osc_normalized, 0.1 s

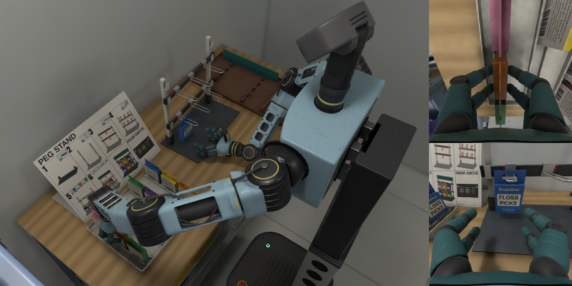R 503 -88 859, 97 12 -22, 12 -99 -1, 76, tips 18 -46 131, 19 46 131, -19 46 131, -19 -46 131. L 498 406 857, 0 0 -100, -2 -100 0, 17, tips 19 16 130, 19 -17 131, -19 -16 131, -19 17 131. Base. Camera -84 669 2015, 36 -52 -77, -82 -58 0

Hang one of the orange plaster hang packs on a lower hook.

[-0.126, 0.062, 0.060, 0.000, 0.004, 0.145, -0.36, 0.000, 0.000, 0.000, 0.000, 0.000, 0.000, 0.000, 0.000, 0.000, 0.000, 0.000, 0.000, 0.000, -0.001, 0.087, 0.000, 0.000, 0.000, 0.95, 0.000, 0.000, 0.000, 0.000, 0.000, 0.000, 0.000, 0.000, 0.000, 0.000, 0.000, 0.000, 0.000, 0.000, 0.000]
